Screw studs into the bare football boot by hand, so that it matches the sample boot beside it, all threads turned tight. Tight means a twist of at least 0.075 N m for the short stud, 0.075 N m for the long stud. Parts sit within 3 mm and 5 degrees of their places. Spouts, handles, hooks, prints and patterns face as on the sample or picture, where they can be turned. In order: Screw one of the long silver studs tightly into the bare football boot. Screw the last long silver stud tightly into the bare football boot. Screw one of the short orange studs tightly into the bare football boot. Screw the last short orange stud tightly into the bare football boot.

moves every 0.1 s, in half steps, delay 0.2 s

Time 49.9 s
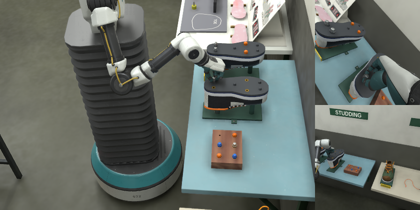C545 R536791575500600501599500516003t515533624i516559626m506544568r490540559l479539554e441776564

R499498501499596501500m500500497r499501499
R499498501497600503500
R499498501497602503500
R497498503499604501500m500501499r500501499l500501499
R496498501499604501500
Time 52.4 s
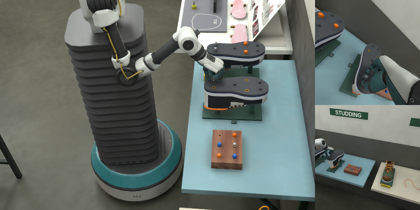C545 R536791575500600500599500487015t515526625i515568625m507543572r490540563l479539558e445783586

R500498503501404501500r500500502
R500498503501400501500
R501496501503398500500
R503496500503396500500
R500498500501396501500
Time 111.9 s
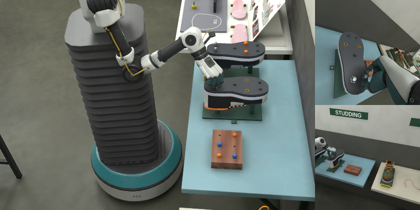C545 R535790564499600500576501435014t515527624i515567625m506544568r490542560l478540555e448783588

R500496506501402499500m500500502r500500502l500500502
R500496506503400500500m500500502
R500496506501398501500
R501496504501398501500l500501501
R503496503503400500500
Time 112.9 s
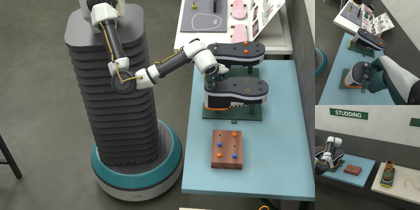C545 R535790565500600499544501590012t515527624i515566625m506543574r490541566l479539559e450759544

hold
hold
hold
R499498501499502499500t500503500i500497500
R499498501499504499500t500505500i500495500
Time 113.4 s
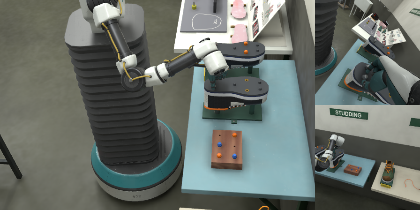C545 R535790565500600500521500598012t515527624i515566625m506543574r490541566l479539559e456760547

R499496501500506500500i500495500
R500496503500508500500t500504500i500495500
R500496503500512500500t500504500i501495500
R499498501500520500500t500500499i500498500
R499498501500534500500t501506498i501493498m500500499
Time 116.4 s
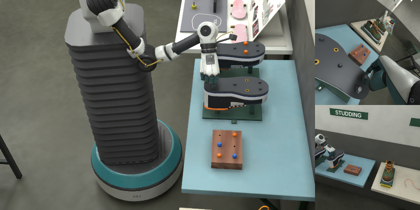C545 R534790565500600500500500400003t514533624i516558626m507545563r490543556l478542551e464778602

R499498501500430500500t501495500i500508499m500498504r500499502l501498503
R499498501500404500500t501498500i500505500m500497505r500498506l501497504
R499496501500394500500i500501500m500500505r500499504l500499504
R499496501499394499500m500500504l500500503
R500496503500396497500m500500504r500500502l500500503
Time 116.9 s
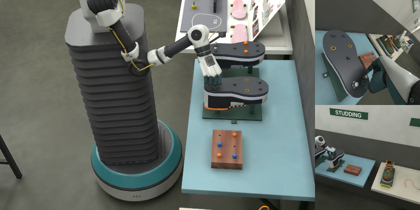C545 R535791565499600501549501413012t515527624i516566625m507543567r490541559l479540554e455782597

R500496503501400499500
R500496503501404501500m499500502r500500502
R501496504501404501500m499500502r500500502l501500501
R500496506503400500500m500501502r500500502
R498496504503398500500
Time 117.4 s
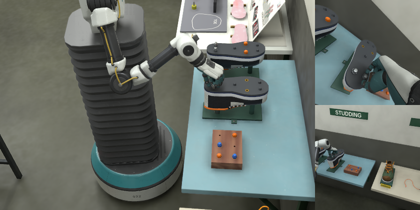C545 R535790564499600499599501488012t515528624i515566625m507543572r490541563l478540558e439776564

R501496501503402500500m500501501r500499501l500499501
R503496500503404500500r500499501
R501496501503400500500
R501496501501396499500
R501494504501416499500
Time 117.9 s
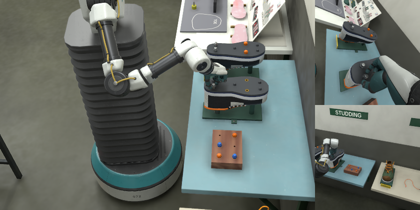C545 R534791565499600499571501571012t515528624i515566625m506543574r490540566l479539560e442759541

R501494504500456500500
hold
hold
hold
hold
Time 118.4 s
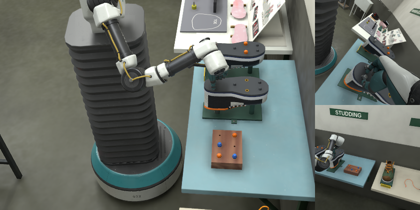C545 R535790565500600500521500598012t515528624i515566625m506543574r490540566l478539560e456760547

R499498501500502500500t500504500i500496500
R500498503500504500500
R499498501500506500500t500504500i500495500
R499498501500508500500t500503500i500495500
R499496501500512500500t500503500i500495500
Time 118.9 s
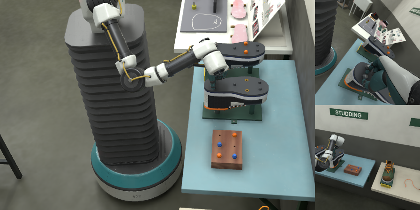C545 R535790565500600500523500597008t515530624i516563625m506543574r490540566l478539560e456760547

R499496501500520500500t500503500i500499500
R499498501500534500500t500502499i501496498
R499498501500552500500t501508497i502489496m500500498r500500498l500501498
R499498501500572500500t502514495i503483494m500500497r500500497l501500497
R499498501500588500500t502515495m500500497r500500497l501501497
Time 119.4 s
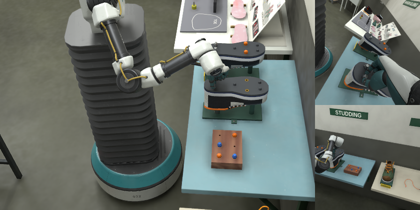C545 R535790565500600500539500592004t515533624i516560626m506544574r490540566l478539560e451759544

R499498501499596499500m500500497r500500497l501501497
R499498501499598499500m500500497r500500497
R499498501500598500500i502484494m500500497r500500497l500500498
R499498501499598501500m500500497r500500497l500500498
R499498501499598501500
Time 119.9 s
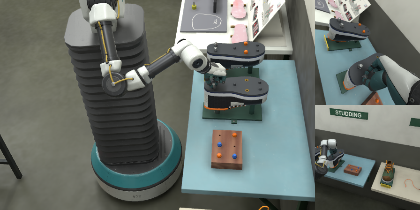C545 R535790565500600500592500539001t515535623i517558625m506544570r490540561l479540555e437762544

R499498501499600501500t502514495m500500497r500501498l500501498
R499498501499600501500
R499498501499604501500m500500497r500501498l500501498
R499498501497606503500
R497498503498608504500
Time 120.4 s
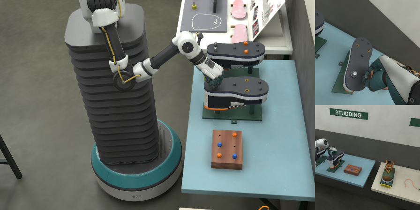C545 R535790565501600501588500452002t515534624i516558625m506544565r490541558l478541552e444782579

R498498504499604501500i502486495m500501499r499501499
R498498504499588501500
R497498503499564501500
R497498503499536501500
hold
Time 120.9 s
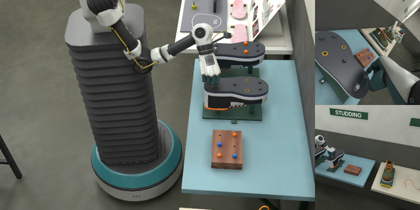C545 R535790565500600500515500401002t515534623i516558625m507545563r490542556l478541551e461780602

hold
R499498501503494500500t504514496i502487495r500501500
R499498501501488499500t502506498i501494498
R497498503500468500500t500499500i500501500r500499500
R498498504500446500500t500498500i500503500r500499500
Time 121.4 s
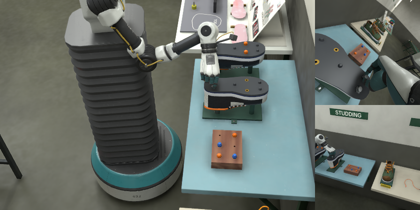C545 R535790565500600500500500400002t514534624i516557625m507545563r490542556l478541551e464778602

R499498501500418500500t499496500i499504500
R500498500500398500500t499493500i499508500m500500502r500499502l500499502
R500496500500390500500t500495501m500498507r500499506l501498505
R499496501500390497500m500499504r500499505l500499504
R500496503500394497500i500501500m500498505
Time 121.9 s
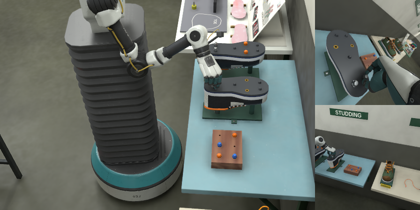C545 R535791565499600500555501416010t514529624i515563625m507545563r490541557l478541551e453782596

R498496504501398499500t501500500m500499504r500500502l500500502
R501498504501400501500r500500502
R501500504501402501500m500500502r500500502
R501500504503402500500m500501502r500500502l500500502
R500500503503402500500r500500502
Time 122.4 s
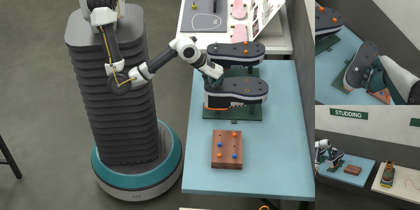C545 R535791565499600499600501497014t515526624i515568626m507542571r490540563l478540557e438774559

R501498501501408499500r500500502
R501498501503442497500m499501501l501500501
R501498501503478500500
R500496503501496501500m500500501
R500496503500500500500
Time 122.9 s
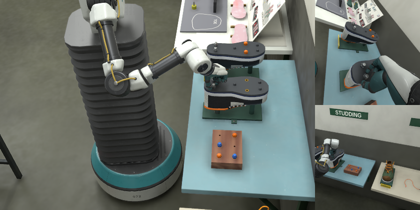C545 R535792565500600500572500569014t515526624i515568625m506543573r490540566l478540559e441759541

Rt500505500i500495500
R500498500
R500500500500502500500t500505500i500494500
R501500501500504500500t500505500i501494500
R500498503499506501500t500504500i501494500
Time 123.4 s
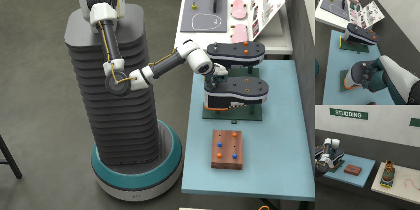C545 R535791565500600500571500570009t515530624i515564626m506543574r490540566l479540559e441758541

R499498501499506501500t500501499i500498499
R499500501500510500500t501508497i501492497m500500499r500500499l500500499
R499500501500516500500t502516495i503484494m500500497r500500497l500500497
R499498501500522500500t502520493i503480492
R500498503500538500500i503480492m500500497r500500497l501500498
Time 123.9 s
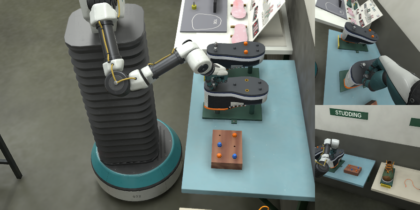C545 R535792565500600500575500566005t515532624i515561625m506543574r490540566l479540559e441759541

R500498503499556501500m500500497r500500497l501501498
R501498501499576501500t504519494m500500497l501501498
R500498500499590499500m500500497r500500497l500500498
R500498500499598499500t506519493m500500497l500500498
R500498500499600501500m500500497r500501497l500500498
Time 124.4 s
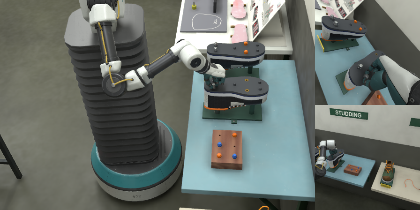C545 R535792565499600501596501530003t513534624i516560625m507544569r490540561l479540555e437765547

R500498497499602501500t510519493m500500497l500501498
R499498501499602501500
R500498506499600501500t511518494i503483494m500501498r500501499l500501499
R501498507497592503500t507517494i503482493m500501498l500501499
R503498509499574501500
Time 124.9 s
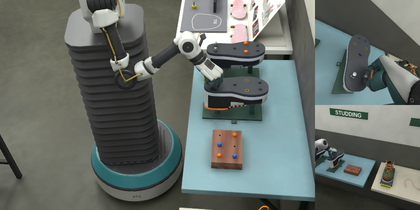C545 R534792564500600501582501443001t509535623i516558625m507544565r490541557l479541552e445783584

R505498509497542500500r499501499
hold
R505498506500500500500
hold
hold
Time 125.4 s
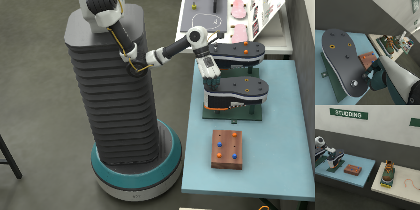C545 R534791564500600499541500409000t508543620i516557625m507545563r490542556l478542551e455782599

Rt508507498r500501500
Rt507499501i501491496m500500502r500500502l500499501
R507498507t507487504i500503500m500499504r500499504l501498505
Rt506481505i499510501m499499510r500498508
Rt508480505i499511501l500499503
Rt507485502i499509500r500499505l500500502
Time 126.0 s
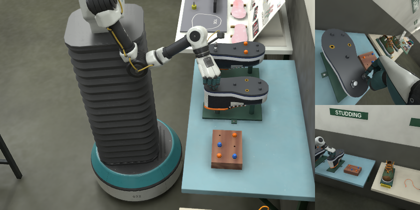C545 R534791564500600500541500409000t508541621i516559625m507544566r490541560l478540554e455782599

Rt502496500i500503500m500500502r500500502
Rt499501500l500500502
R499494499500498500500i500499500m500500501r500500501
R499484501500494500500
R500470500500486500500l501500501
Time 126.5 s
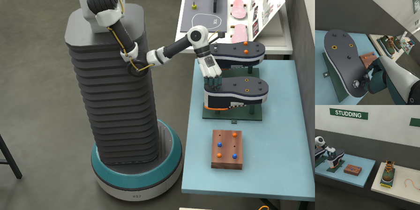C545 R535791565500600500542500409016t516524625i515568625m506543574r490540566l478540558e455782599

R503458494500474500500
R508456482500466500500
R514466468500462500500l500499501
R517482457500460500500
R519498453500460500500
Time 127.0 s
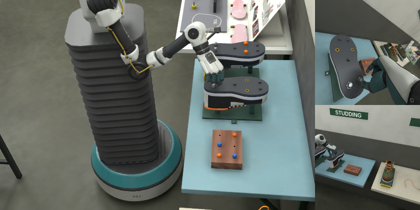C545 R536784562500600500559500420016t515525625i515568625m506544574r490540566l479540559e456781593

R519508453500460500500
R519516455501460499500
R518520458500462497500
R517524460500462497500
R517526460500460500500
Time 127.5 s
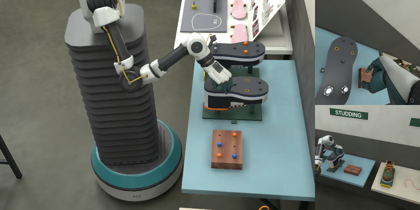C545 R541785549499600500585501447016t515525625i515568625m506544574r490540566l478539560e450775565

R517528460500460500500
R516530461500460497500
R516532461500462497500
R515534464500462500500
R517536465500460500500
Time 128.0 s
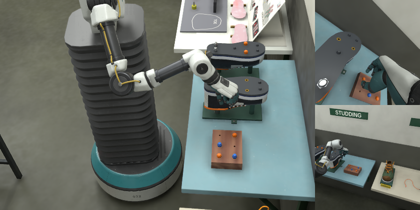C545 R546793538500600500598500481016t515525625i515568625m506544574r490540566l478539560e444764548

R515536469500460497500
R512538469500460497500
R511540471500462500500
R512542472500462500500
R509540478499464499500
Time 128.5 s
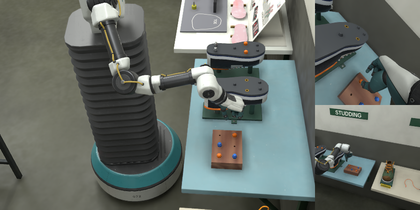C545 R550804528500600500599500517016t515525625i515568625m506544574r490540566l478539560e448759544

R506530483499476499500
R503520492
R501508499500496500500
hold
R497496503
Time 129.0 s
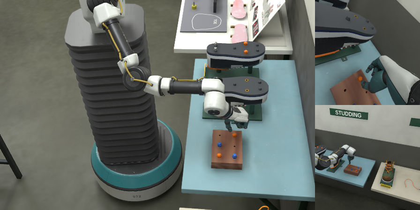C545 R552813523500600501593500537016t515525625i515568625m506544574r490540566l478539560e459758547

hold
R499500501
R499510501
R498520504497500500500
R498528504
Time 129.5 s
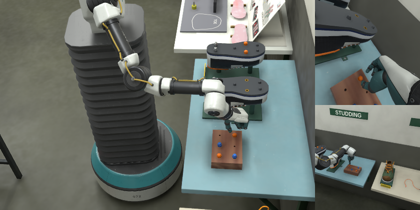C545 R552814523500600501593500538016t515525625i515568625m506544574r490540566l478539560e459758547

R500528503
R499522501
R497518503
R499510501
R499502501
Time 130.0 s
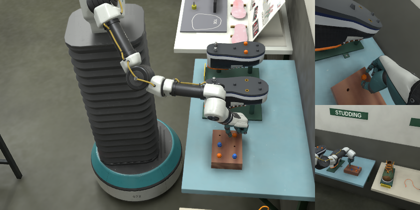C545 R552822523500600500593500538016t515525625i515568625m506544574r490540566l478539560e462760550

hold
R497498503
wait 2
Rt500506499i500496500
Rt500506500
Ri500495500
Rt500504500i500495500
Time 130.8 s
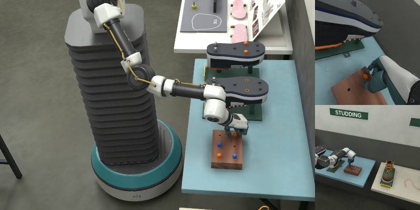C545 R552823523500600499593500538014t515527625i515568625m506544574r490540566l478539560e462760551

Rt500505500i500494500
Rt500505500i501494500
Rt500499500i501493500
Rt500502499i500496499
Rt501507498i501493498m500500499r500500499l501500499
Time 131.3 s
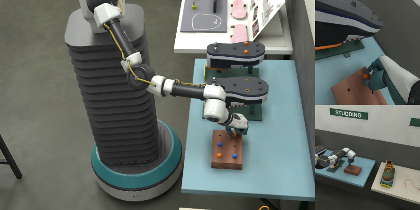C545 R552823523500600500593500538005t515533625i515562626m506544574r490540566l478539560e462760550

Rt501513496i501490496m500500497r500500497l501500497
Rt501514496i502488496
Rm500500497r500500497l501500497
Rm500500497r500500497
Rm500500497r500500497l500500498
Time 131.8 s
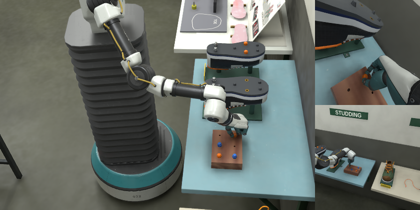C545 R552823523500600500593500538003t515534624i515561626m506544572r490540564l479539557e462760550

Rm500500497r500500497l500500498
R497496503
R496486501500498500500m500500497r500501497l500501498
R497472503500494500500
R501454504500486500500m500500497r500501498l500501498
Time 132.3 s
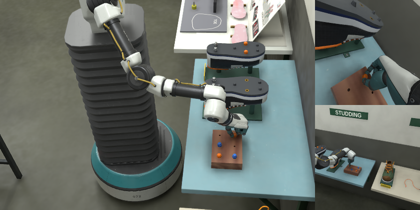C545 R552823523500600500593500538003t515534624i515561626m506544568r490540560l479539554e462760550

R501442510500476500500
R505432517500470500500m500500497r500501499l500501499
R508428526500466500500
R511426536500464500500
R514430544500462500500m500501500r499501499l500501500
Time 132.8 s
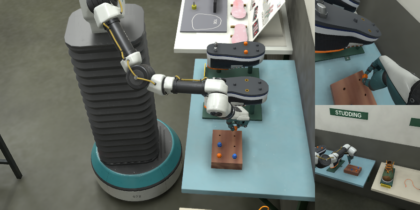C545 R552812525500600499586500552003t515534624i515561626m506544564r490541557l478541551e463756547

R515434551500462500500
R518440557501464501500
R519446559501464501500
R520450563500464500500
R522454567500464500500
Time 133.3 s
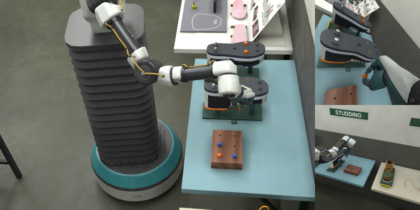C545 R557794536500600499563500577004t515534624i515561626m506545563r490542556l478542551e472752550

R523462569500464500500
R523468572500464500500
R521472573500464500500
R524480573500464500500
R523488572500466500500
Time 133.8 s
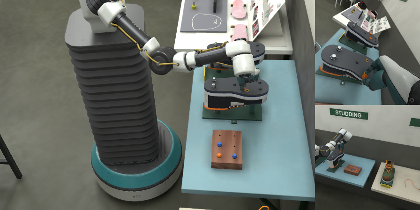C545 R563784553501600500534500594004t515534624i515561626m506545563r490542556l478542551e486748561

R520498563500470500500
R515504549500478500500
R509506536500488500500
R503504524
hold
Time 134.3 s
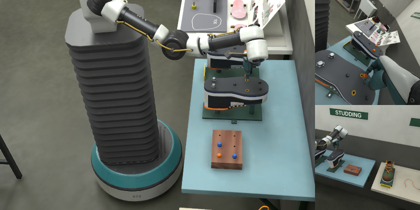C545 R570783570501600500506500600004t515534624i515561626m506545563r490542556l478542551e498741574

R498498504
hold
hold
hold
hold
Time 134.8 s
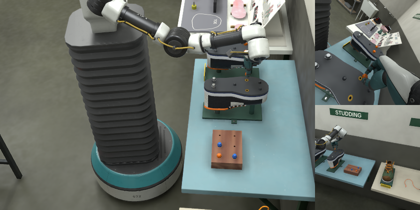C545 R571784573500600500505500600004t515534624i515561626m506545563r490542556l478542551e499740576

R494496503t502512497r500501499
hold
hold
R497494503
hold
hold
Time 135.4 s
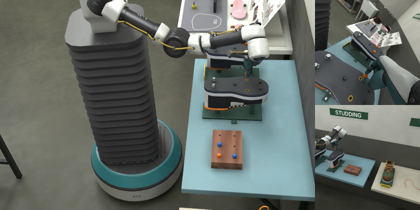C545 R570784573500600500505500600004t515534625i515561626m506545563r490543556l478542551e499741576

R497502503
R497510503
R497516503
R497518503499500501500
R497516503
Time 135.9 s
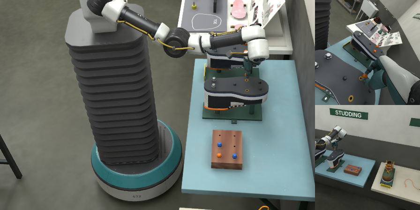C545 R571786573501600500505500600004t515534625i515561626m506545563r490543556l478542551e499741576

R497510503
R497506503
R497502503
R497502503
hold
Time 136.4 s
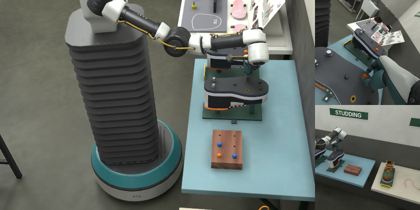C545 R571790573500600500505500600004t515534625i515561626m506545563r490543556l478542551e499741577

R496498504
R496498504
hold
hold
R497498503500510500500t501515495i502486495
R497498503500526500500t502519493i503482493
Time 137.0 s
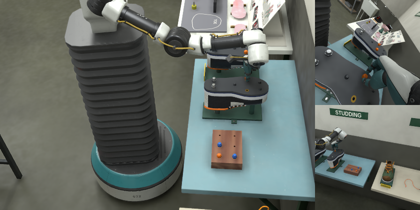C545 R571790573500600500505500600004t515534625i516560626m506545563r490543556l478542551e499741577

R497498503499546499500
R496498501499564499500t503520492
R496498501500584500500t503519493
R497498503501598499500
R497498503501604499500
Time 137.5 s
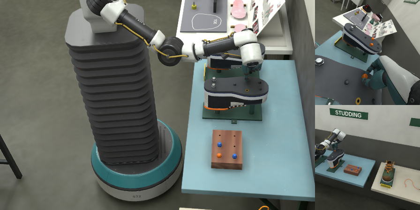C545 R571791573500600499535501594003t515534625i516560625m506545563r490543556l478542551e491752574

R497498503500606500500
R497498503500606500500
R497498503499606499500
R497498503499606499500
R497498503500606500500
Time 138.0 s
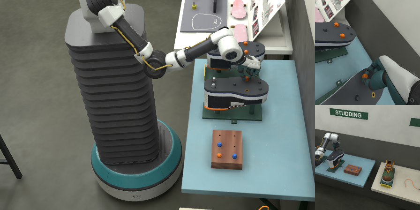C545 R570791573499600500596501529003t515534624i516560625m506545563r490543556l478542551e475769579

R497498503499604501500
R497496503499604501500
R499496501499606501500
R499494501497606500500
R497492503497606500500
